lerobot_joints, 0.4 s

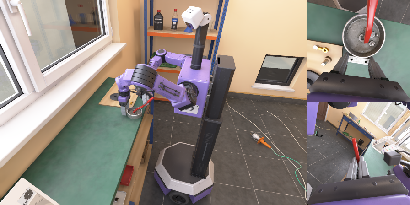R joints 91 26 74 113 14 -27 36, 307 166 910, -36 92 -15, 63 36 68, 8. L joints 143 38 33 119 -41 -69 77, 435 197 843, 0 0 -100, -12 99 0, 57. Torso joints 620. Base. Camera 19 1017 1528, 22 -79 -57, -96 -28 2
{"right_j1.pos": 90.8, "right_j2.pos": 25.7, "right_j3.pos": 73.7, "right_j4.pos": 113.3, "right_j5.pos": 13.6, "right_j6.pos": -27.2, "right_j7.pos": 35.9, "right_grip.pos": 9, "left_j1.pos": 143.1, "left_j2.pos": 37.9, "left_j3.pos": 32.7, "left_j4.pos": 119.1, "left_j5.pos": -40.5, "left_j6.pos": -69.1, "left_j7.pos": 77.3, "left_grip.pos": 61, "t1.pos": 620.4, "forward.pos": 0.0, "left.pos": 0.0, "turn_left.pos": 0.0}

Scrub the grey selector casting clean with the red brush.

{"right_j1.pos": 90.3, "right_j2.pos": 24.3, "right_j3.pos": 74.3, "right_j4.pos": 109.7, "right_j5.pos": 12.2, "right_j6.pos": -29.7, "right_j7.pos": 39.5, "right_grip.pos": 0, "left_j1.pos": 142.7, "left_j2.pos": 38.0, "left_j3.pos": 32.8, "left_j4.pos": 118.9, "left_j5.pos": -40.5, "left_j6.pos": -69.3, "left_j7.pos": 77.1, "left_grip.pos": 50, "t1.pos": 620.5, "forward.pos": 0.0, "left.pos": 0.0, "turn_left.pos": 0.0}
